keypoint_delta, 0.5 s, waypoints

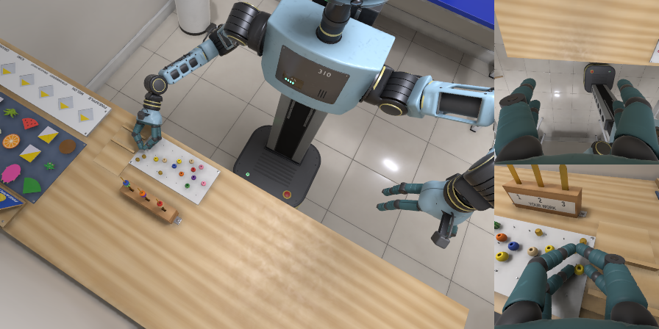R -306 1050 487, -20 54 -82, -97 0 24, 0, tips 19 -7 130, 19 6 131, -19 19 131, -19 -11 131. L 387 623 148, 0 100 0, -89 0 46, 112, tips 19 66 131, 19 -66 131, -19 -66 131, -19 66 131. Base. Camera 1078, 6 93 37, 100 -6 0

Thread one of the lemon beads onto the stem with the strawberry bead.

R528443463489500502490500504t500502499i500496498m500495499r500505498 L500500500499499501499500501 B500500500
